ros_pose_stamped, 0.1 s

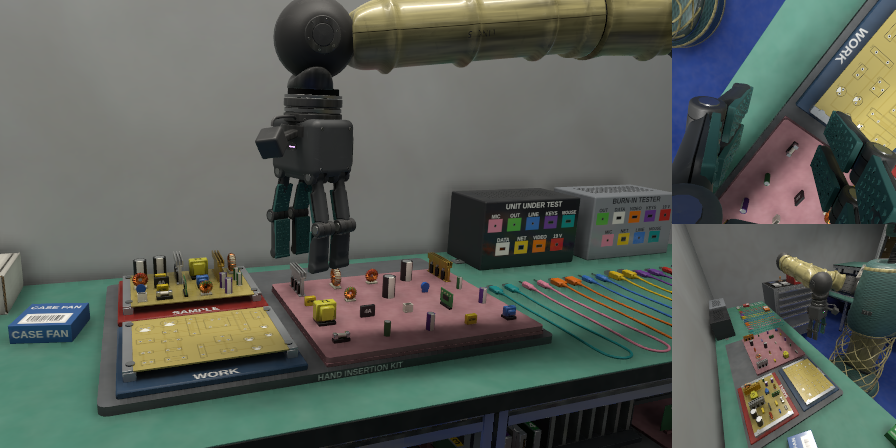R 661 -74 185, 0 2 -100, 99 11 0, 59. Camera 144 251 359, 80 -56 -23, -57 -82 3
pose: {position: {x: 0.6605, y: -0.0736, z: 0.1849}, orientation: {x: -0.669, y: -0.743, z: -0.004, w: 0.006}}
gripper: {position: 0.0589}

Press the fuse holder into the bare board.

pose: {position: {x: 0.6897, y: -0.1256, z: 0.1657}, orientation: {x: -0.734, y: -0.679, z: -0.003, w: 0.003}}
